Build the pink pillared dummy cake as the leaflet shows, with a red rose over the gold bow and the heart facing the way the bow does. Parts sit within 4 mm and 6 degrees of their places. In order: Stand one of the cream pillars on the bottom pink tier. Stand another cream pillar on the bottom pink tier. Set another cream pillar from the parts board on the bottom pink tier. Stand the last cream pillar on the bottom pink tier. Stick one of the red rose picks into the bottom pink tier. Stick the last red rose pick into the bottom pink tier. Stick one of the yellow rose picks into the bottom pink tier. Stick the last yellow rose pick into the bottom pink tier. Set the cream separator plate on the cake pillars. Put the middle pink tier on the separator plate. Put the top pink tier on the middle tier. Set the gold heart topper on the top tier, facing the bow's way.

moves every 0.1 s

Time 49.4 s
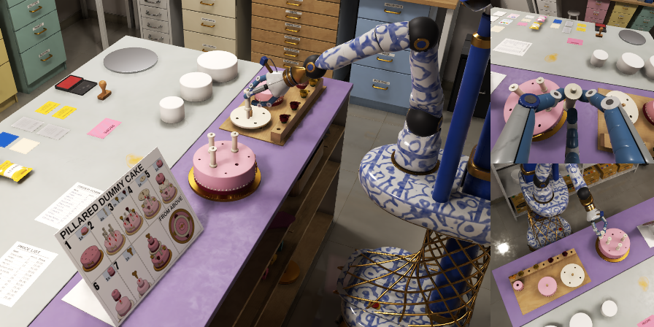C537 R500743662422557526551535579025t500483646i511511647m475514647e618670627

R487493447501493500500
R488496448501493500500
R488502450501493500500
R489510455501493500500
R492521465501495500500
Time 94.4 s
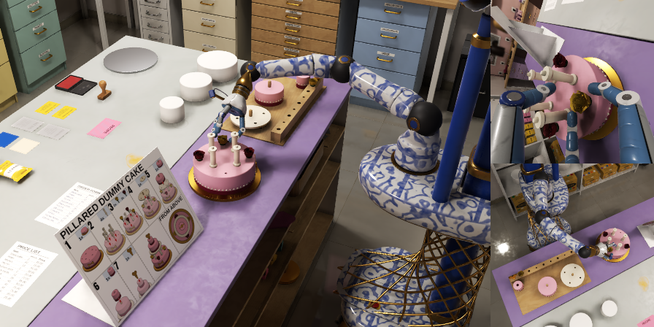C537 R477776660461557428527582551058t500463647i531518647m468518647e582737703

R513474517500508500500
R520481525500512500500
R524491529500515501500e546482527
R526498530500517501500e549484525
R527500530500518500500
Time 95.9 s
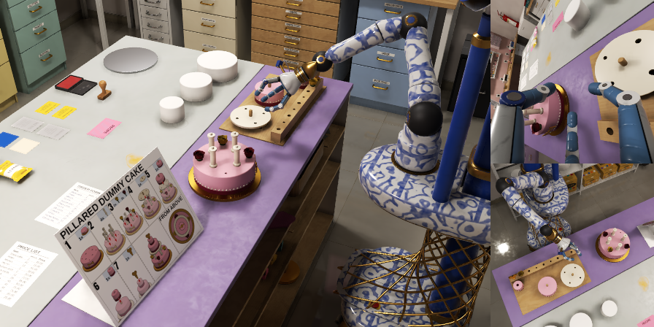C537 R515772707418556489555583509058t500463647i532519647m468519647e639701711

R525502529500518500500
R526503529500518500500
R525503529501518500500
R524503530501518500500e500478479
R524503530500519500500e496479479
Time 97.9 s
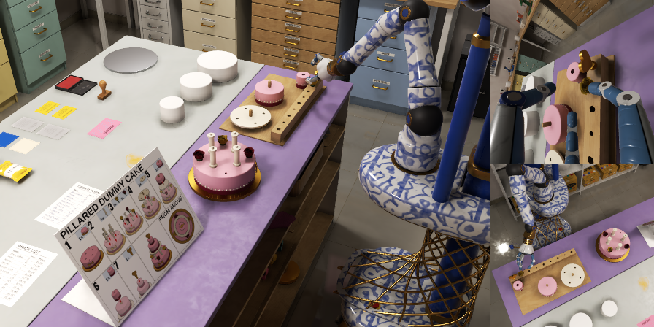C537 R568778772468554578520584450058t500463647i532519647m468519647e631683692

R504501506
R501500502500501499500
R500500500
hold
hold
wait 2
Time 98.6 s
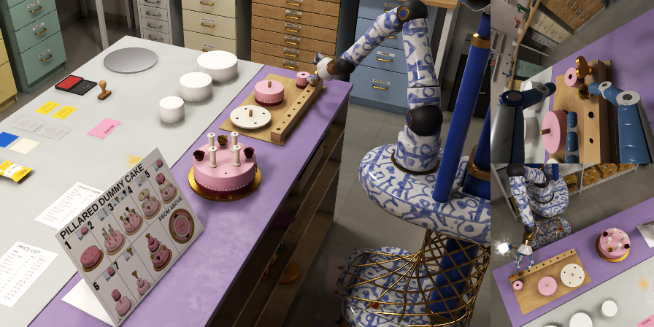C537 R569779773471554579519584449058t500463647i532519647m468519647e630683693

R498506505
R497512510
R496519514500501500500
R495522515
R496520512
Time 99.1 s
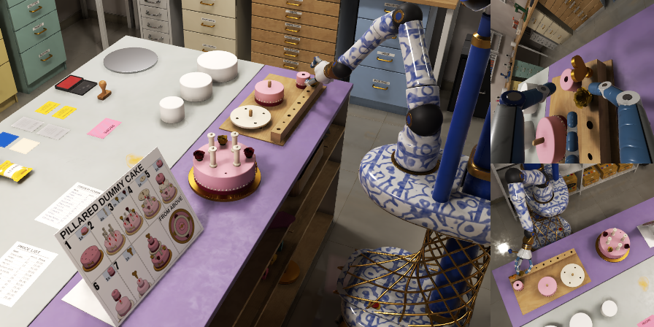C537 R567786779471555579519584449058t500463647i532519647m468519647e628690700

R498515507500500501500
R500508502
hold
R500500500
hold
Ri495497500m506497500
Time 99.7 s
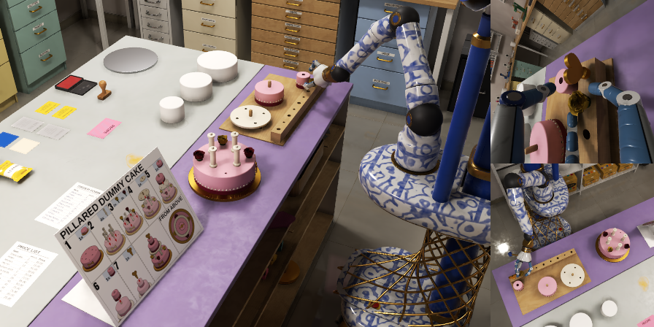C537 R567790781471554579518584449058t500463647i532519647m468519647e628693704

Ri495497501m505497501
Rm505497501
Ri495497500m506497500
Ri494496499m507496499
Ri494496499m506496499
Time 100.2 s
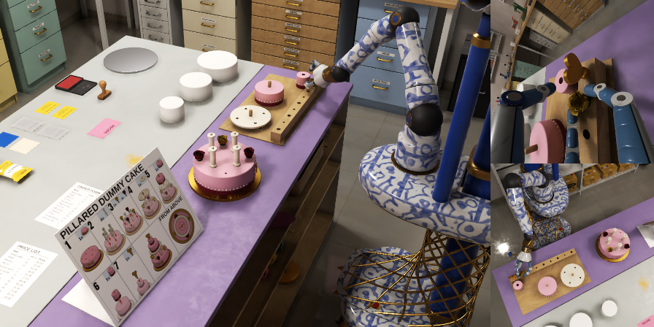C537 R567790780471554579518584449047t500463647i525514647m476514647e628693704

Ri494496499m506496499
Ri494498500m507496499
Ri493499499m508497498
Ri491500499m510498497
Ri489500497m512500496
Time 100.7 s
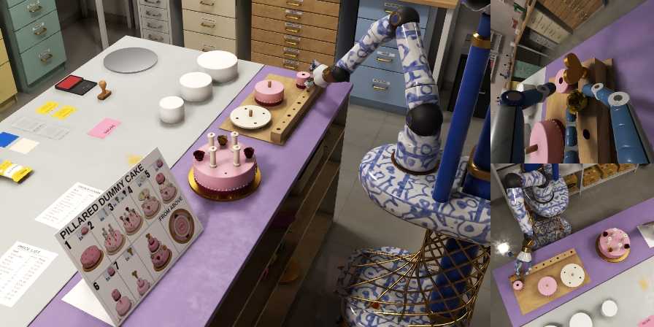C537 R567790780471554579518584449044t500463647i524512648m478511648e628693704

Ri487500496m513501496
Ri487500496m513501496
R500498500
R500490500
R500481500
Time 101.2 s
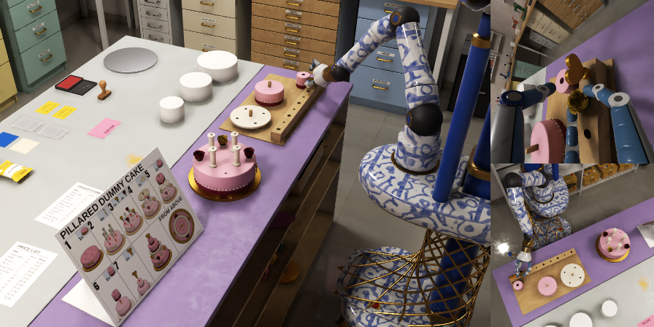C537 R567789781471554579518584449044t500463647i524514648m478512647e628692703

R500469500
R499461499
R496458493
R492459486500499500500
R486466475500498500500
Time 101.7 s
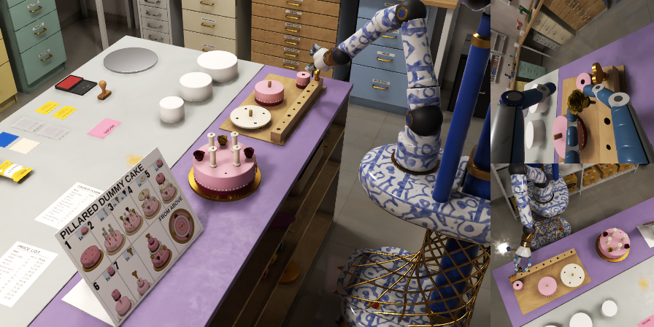C537 R565769777470554579518584449044t500463647i524514648m478512647e628680688

R481474466500498500500
R478482459500498499500
R476488455499498499500
R474493453499498500500
R473495452500497500500
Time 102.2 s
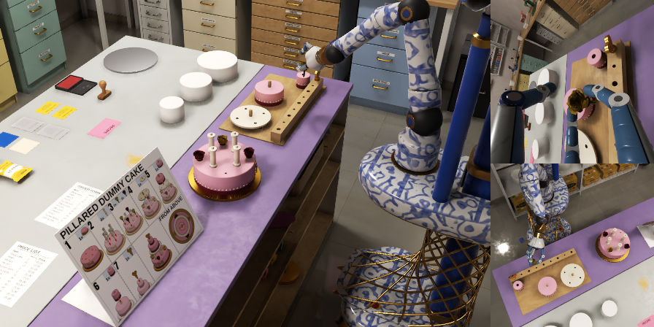C537 R553760756467554577521584450044t500463647i524514648m478512647e624673673

R474495452500497500500
R475495452499497500500
R474495452499497500500
R474495452500497500500
R474494452500498500500
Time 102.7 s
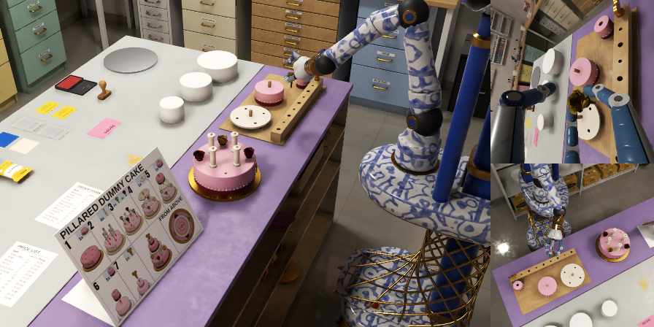C537 R539757730463554576523584451044t500463647i524514648m478512647e621671664

R474494452499498500500
R474495452499497500500
R474495453500497499500
R474495453500497500500e486504500
R474495452500497500500e484506501
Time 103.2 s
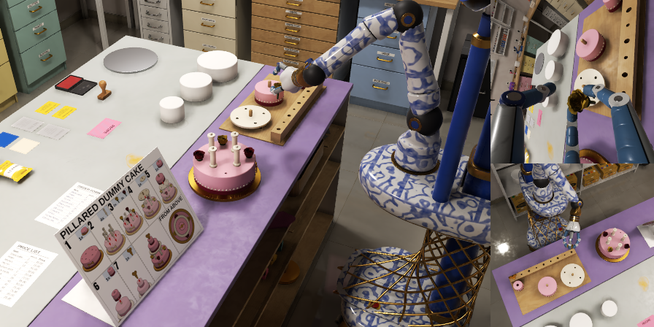C537 R525754704460554574526584452044t500463647i524514648m478512647e615671660

R475495452500497500500
R474495452500497500500
R474495453499497500500
R475495453499497500500
R475495453500497500500
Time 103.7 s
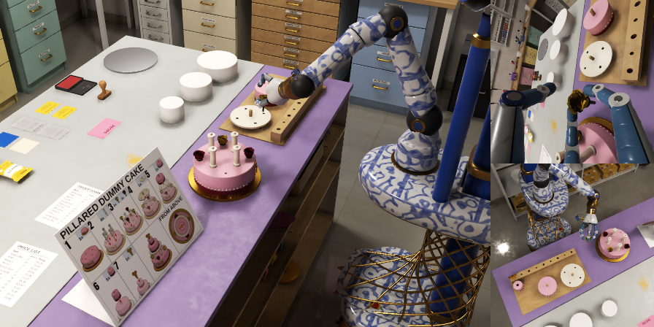C537 R511751678456555571528584453044t500463647i524514648m478512647e604676659

R474495452
R474495452500497500500e471516491
R475495453e472517489
R475494454500497501500e472517485
R475495452500497501500e473518481
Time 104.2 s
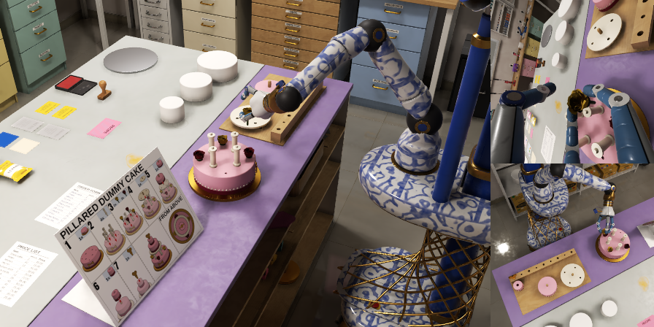C537 R497748652453555569531583454044t500463647i524514648m478512647e588684653

R475496453501497501500
R475497454501497501500
R476502456500497500500
R479510460500497500500
R483521468500497501500
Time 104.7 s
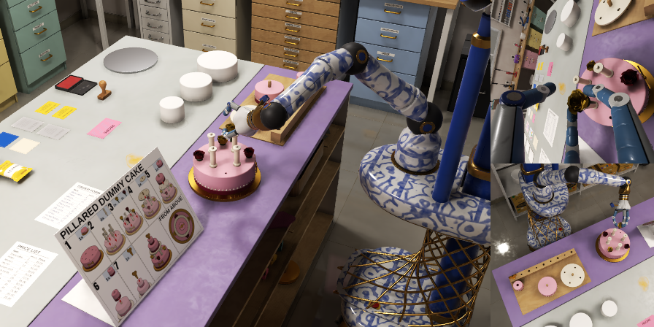C537 R484749628451555567533583456044t500463647i524514648m478512647e574697639

R488529477
R493533487500498501500
R497533495
R500528499
R500521500
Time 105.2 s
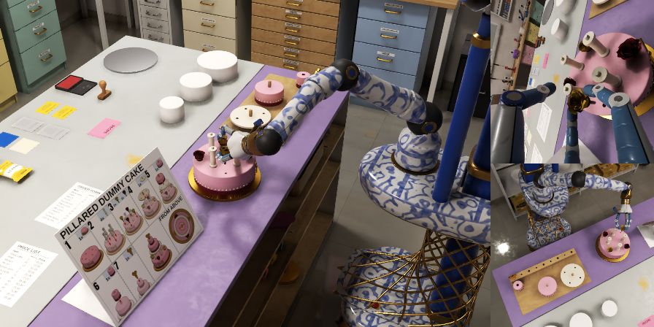C537 R480765621448555566533584457044t500463647i524514648m478512647e568706633

R500511500
hold
hold
hold
R500500500
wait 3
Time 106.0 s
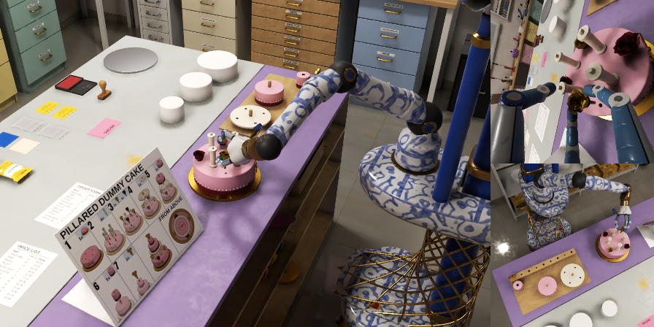C537 R480768621448555566533584457044t500463647i524514648m478512647e567708633

R502505497
R503510495501500500500
R502510496
R501507498
R501506500
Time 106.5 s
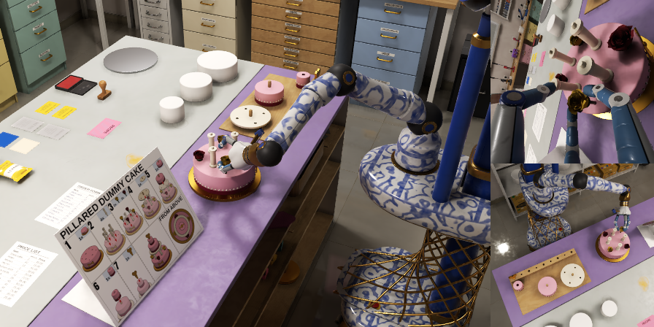C537 R481772620448554566533584457044t500463647i524514648m478512647e567709632

R500506500
R500504500
hold
hold
hold
R500506500
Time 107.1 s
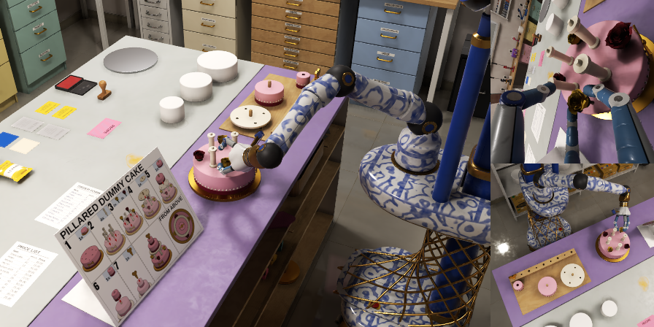C537 R481774620448554566533584457044t500463647i524514648m478512647e566710632

R500512500
R500514499
R501513499
R501508500
hold
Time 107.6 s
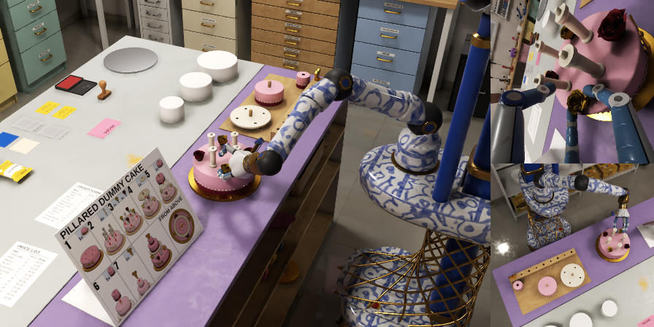C537 R481780619448554566533584457044t500463647i524514648m478512647e565713631

hold
Ri506503500m495503500
Rm496503499
R500500500
Ri504503500m495504499
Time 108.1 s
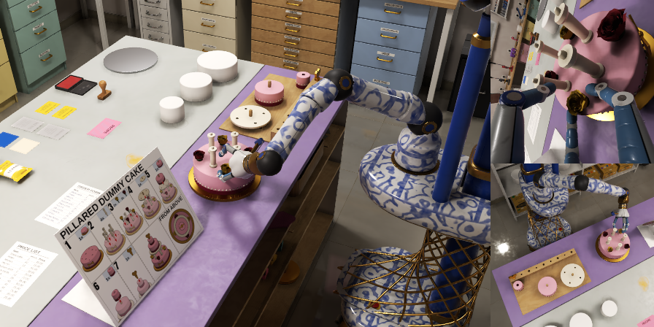C537 R481780619448554566533584457050t500463647i529517648m475514647e565713631

Ri501501500m494503501
Ri501500499m496503500
hold
Ri501500499m499501500
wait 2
R500491500t500505500i496498500m505497500
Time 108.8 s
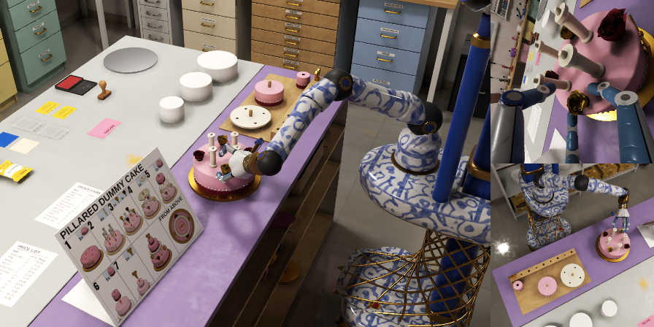C537 R481780619448554566533584457056t500463647i531518647m469518647e565713631

R501481499
R501470499t500505500
R501462499t500502500i497498499m503498499
R502457500t500505498i492495497m507496497e509484505
R502456503t500502500i499500500m499500500
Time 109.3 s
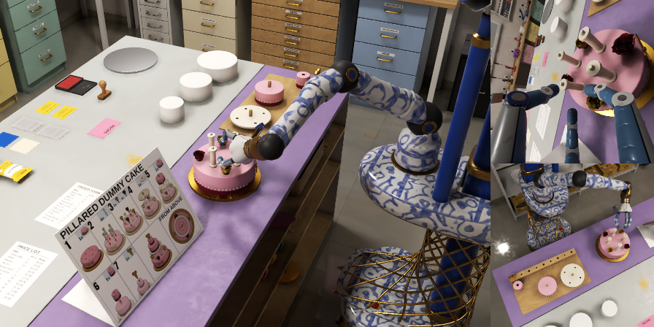C537 R482763619448554566534584457042t500469646i525514646m476514646e569706632

R503457510m498501501
R505460517500499500500t500499501
R508471530500497500500i502501500
R510484541500496500500
R511499547500496500500
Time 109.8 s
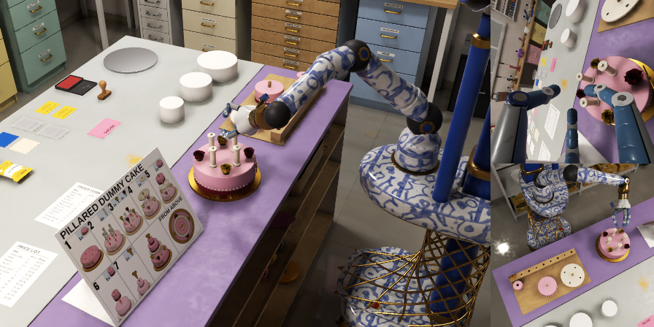C537 R485746631445554564535584459044t500470646i526515646m474515647e578693643

R511509549500496500500
R510515549500496500500
R511516549499497500500
R511516549499497499500
R511516549500496499500e519491525
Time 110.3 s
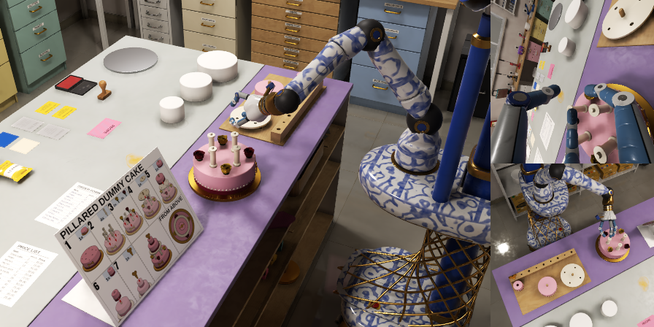C537 R491754657441554560538584461044t500470646i526515646m474515647e590684657

R510516549500496500500
R510517549500496500500
R511516549500496500500
R511516549500496500500
R511517549500496500500
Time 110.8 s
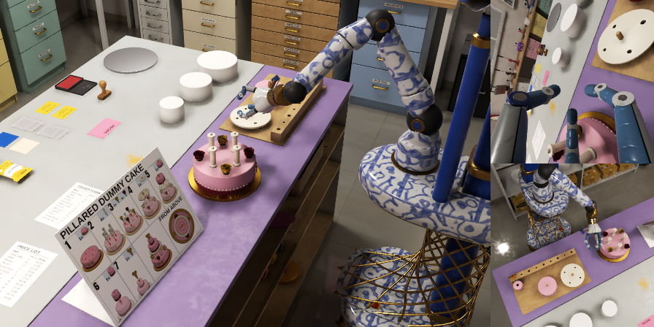C537 R496763684437554555541584464044t500470646i526515646m474515647e599681668

R511517549500496500500
R511517549500496500500
R511517549500496500500e512507528
R511517549500496500500
R511516549500496500500
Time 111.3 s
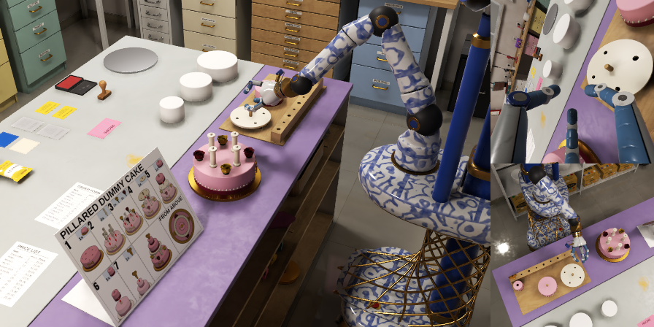C537 R502772710433554550543584467044t500470646i526515646m474515647e604684682

R510518544500496500500
R509520537500497500500
R505519524500498500500
R503516511
R501509503
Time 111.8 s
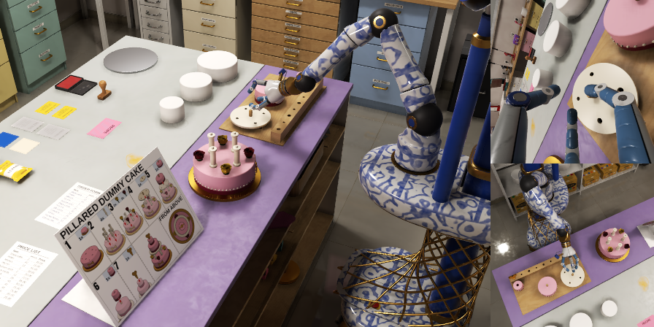C537 R506782726431555547546584469044t500470646i526515646m474515647e608692694

hold
hold
hold
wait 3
R498507501
R496515503
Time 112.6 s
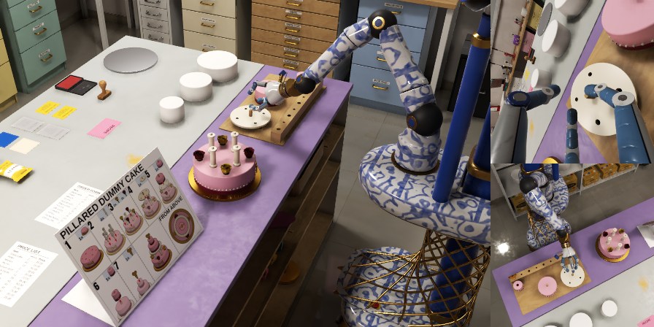C537 R506784726431555547545584469044t500470646i526515646m474515647e607693695

R494523504500499501500
R494526504
R495522503
R497516502
R499508501
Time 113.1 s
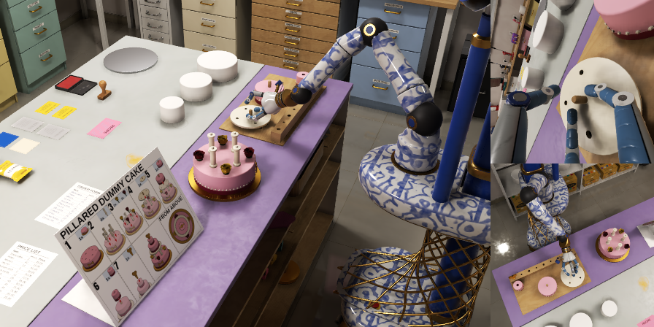C537 R503795728430554546545584470044t500470646i526515646m474515647e603703702

hold
R500500500
hold
Ri493496501m508496500
R500499500i494496501m506497501
Ri494496501m506496501
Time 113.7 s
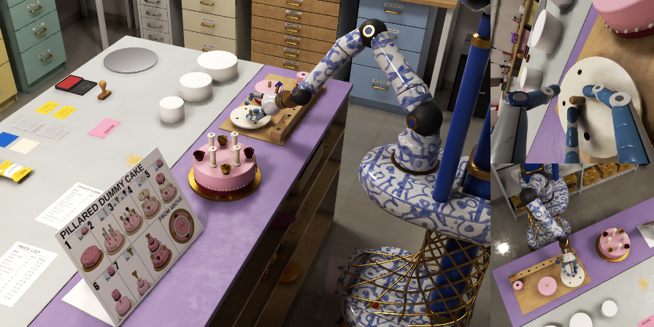C537 R502796728430554546545584470038t500470646i522513647m479513647e603704703

Ri494496501m506496501
Ri493496500m507496500
Ri492495499m509495499
Ri493496498
Rm505497498
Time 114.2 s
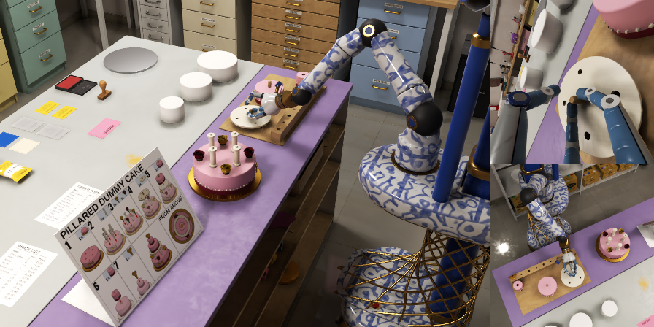C537 R502796728430554546545584470025t500470646i514507648m487507648e603704702

Ri493497498m507496497
Ri490496497m510495495
Ri489496496m512495494
Ri487496495m514495493
Ri485497493m516497492
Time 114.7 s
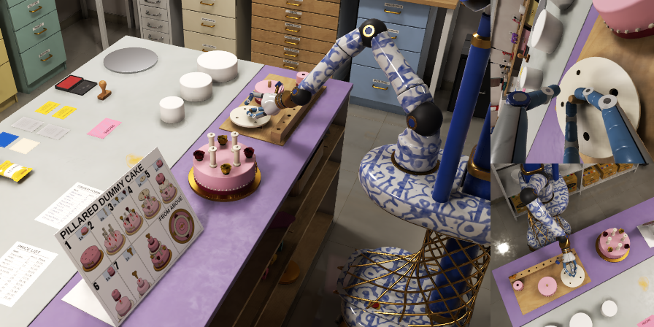C537 R502796728430554546545584470022t500470646i513505648m488505647e603704703

R500498500i484498492m516498492
R500491500
R500482500
R500471499
R500462499
